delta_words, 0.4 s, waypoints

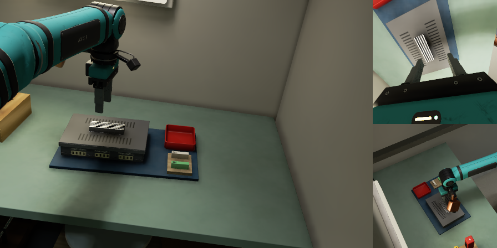R -168 484 923, 0 100 -1, -12 -1 -99, 60. Camera 653, 6 49 87, 99 -12 0

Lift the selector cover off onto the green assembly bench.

R right 14 down 22 away 32 ccw 7
